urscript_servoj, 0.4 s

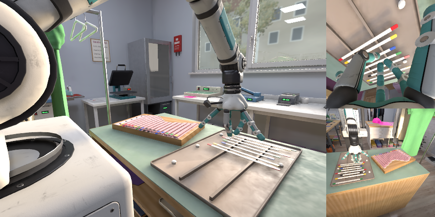R joints -6 43 85 -4 52 2, 672 50 77, 0 -5 -100, 100 10 0, 16, tips 0 -16 147, 112 -37 129, 10 13 147, -10 13 147, -109 -35 133. Torso joints 706. Base. Camera 100 -234 299, 62 75 -21, 77 -64 -2
servoj([-0.1003, 0.7466, 1.4815, -0.0642, 0.9131, 0.0412])
rq_move(228)
set_thumb([0.000, -0.016, 0.147])
set_index([0.112, -0.037, 0.129])
set_middle([0.010, 0.013, 0.147])
set_ring([-0.010, 0.013, 0.147])
set_little([-0.109, -0.035, 0.133])
set_torso([0.706])
set_base([0.000, 0.000, 0.0000])

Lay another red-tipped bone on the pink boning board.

servoj([-0.0769, 0.7675, 1.4445, -0.0681, 0.9300, 0.1049])
set_index([0.112, -0.037, 0.130])
set_middle([0.011, 0.014, 0.147])
set_little([-0.112, -0.036, 0.129])
set_base([0.000, 0.000, -0.0004])
